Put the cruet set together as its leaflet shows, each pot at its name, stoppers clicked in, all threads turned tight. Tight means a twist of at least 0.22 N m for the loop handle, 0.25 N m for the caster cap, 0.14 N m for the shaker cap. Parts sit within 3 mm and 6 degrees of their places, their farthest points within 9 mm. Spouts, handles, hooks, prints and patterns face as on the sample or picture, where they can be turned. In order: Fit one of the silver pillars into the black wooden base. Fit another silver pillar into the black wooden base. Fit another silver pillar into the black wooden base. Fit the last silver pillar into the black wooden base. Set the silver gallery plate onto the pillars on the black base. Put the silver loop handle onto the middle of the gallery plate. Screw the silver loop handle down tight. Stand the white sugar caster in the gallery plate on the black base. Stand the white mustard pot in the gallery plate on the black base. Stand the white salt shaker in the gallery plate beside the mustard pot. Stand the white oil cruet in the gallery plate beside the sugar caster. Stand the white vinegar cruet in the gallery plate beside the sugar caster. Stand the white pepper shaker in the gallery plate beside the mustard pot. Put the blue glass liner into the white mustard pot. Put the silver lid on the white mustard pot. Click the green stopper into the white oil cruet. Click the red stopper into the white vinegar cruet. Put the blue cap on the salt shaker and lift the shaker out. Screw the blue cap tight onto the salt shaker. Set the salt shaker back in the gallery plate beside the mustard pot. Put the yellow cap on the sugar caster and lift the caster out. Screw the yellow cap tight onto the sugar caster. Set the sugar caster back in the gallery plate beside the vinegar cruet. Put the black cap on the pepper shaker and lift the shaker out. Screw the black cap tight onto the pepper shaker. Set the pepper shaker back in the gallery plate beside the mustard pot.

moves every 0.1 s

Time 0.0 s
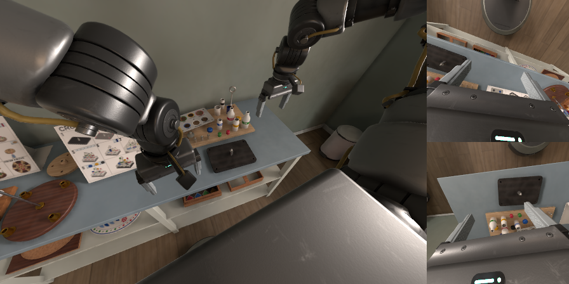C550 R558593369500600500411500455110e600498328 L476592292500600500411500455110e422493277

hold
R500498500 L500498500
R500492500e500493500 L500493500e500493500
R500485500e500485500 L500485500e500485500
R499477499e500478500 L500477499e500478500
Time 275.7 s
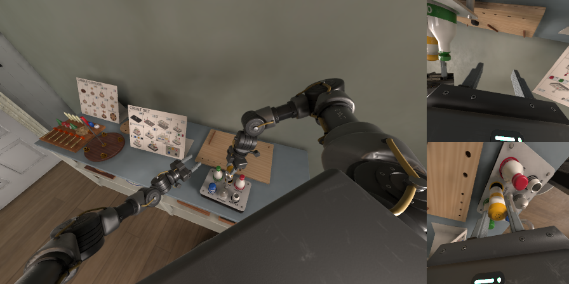C550 R522662342479598494530500405038e590566351 L476669360567514573426500568062e408620264

R497446500500497500500e505466502
R489445502500490500500e493462506
R480450504500481500500
R472462507500472499500
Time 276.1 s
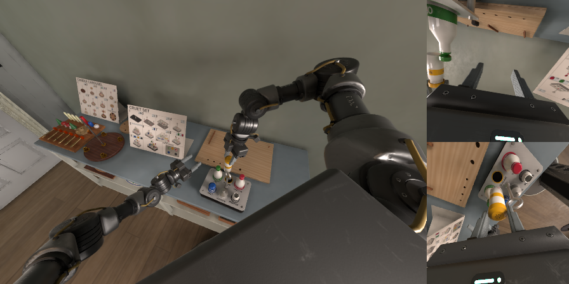C550 R517641343480598490546500411038e588552353 L476668360567514573426500568062e407619264

R466474509500467499500
R464486509500465500500
R464492510500464500500
R465494510500464500500e448488507
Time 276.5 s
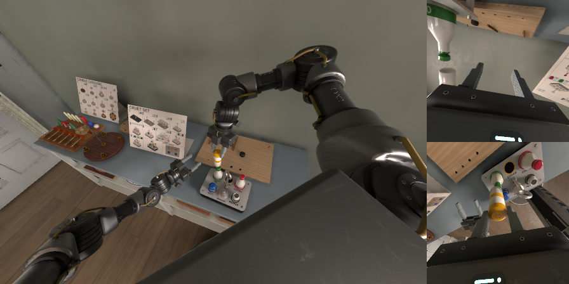C550 R503635346488598482582500442038e571546357 L476668360567514573426500568062e407619264

R465495510500464500500e445486504
R464495510500465500500
R465496510500465500500
R466495510500465500500
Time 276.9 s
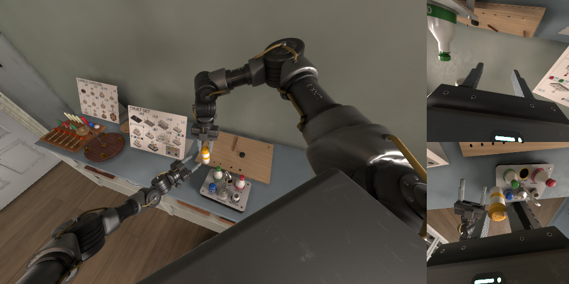C550 R489635350498597478599499487038e550543358 L476669360567514573426500568062e408620264

R466495511501464500500
R467496511501466500500
R469498510500469500500
R475503508500474500500
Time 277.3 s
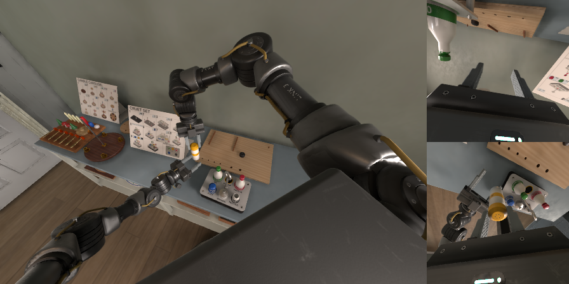C550 R477634355508597479595499531038e528539353 L476669360567514573426500568062e408620264

R481511506500480501500
R490522504500488501500
R496530502500494500500
R500535501
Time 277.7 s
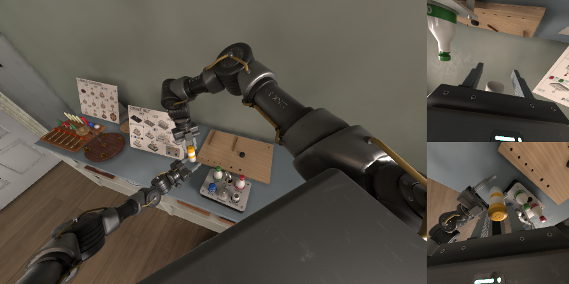C550 R473643356511597480589499546038e517544350 L476669360567514573426500568062e408620264

R500535500
R500529500
R499521500
R500511499
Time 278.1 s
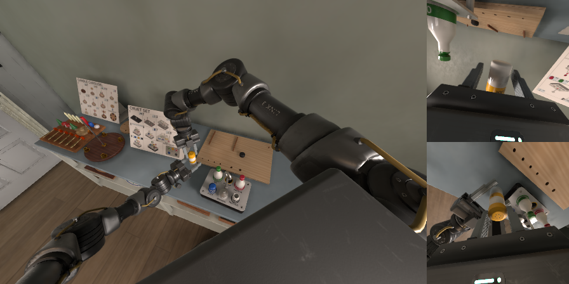C550 R473654356511597480589499546038e514553349 L476669360567514573426500568062e408620264

hold
hold
R500500500
hold
hold
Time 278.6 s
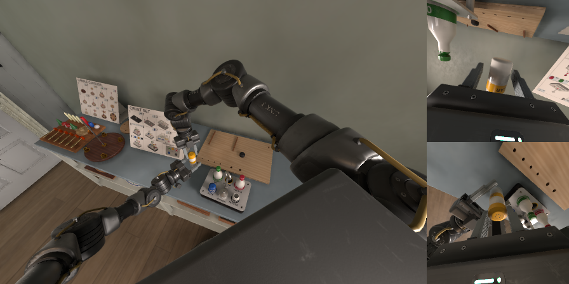C550 R473654356511597480589499546038e514553349 L476669360567514573426500568062e408620264

hold
L500500500
L500500501500500500460
L500500501500500500460
L500500500500500500460
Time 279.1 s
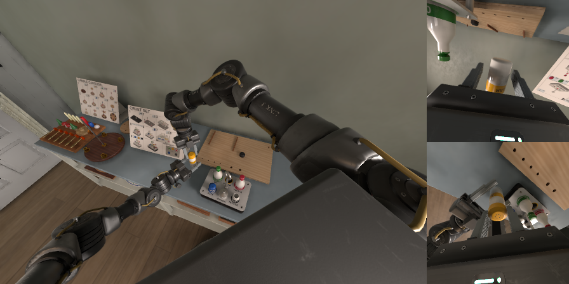C550 R473654356511597480589499546038e514553349 L476669361567514573426500568056e408620264

L500499499500500500460
L500499499500500500460
L500499500501500500490
L500500500501500500490
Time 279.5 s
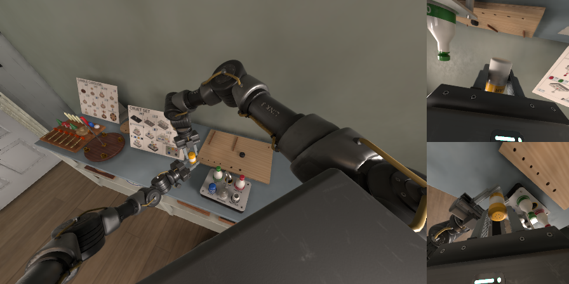C550 R473654356511597480589499546038e514553349 L476669361567514573426500568036e408620264

L500500500500500500490
L500500499
hold
hold
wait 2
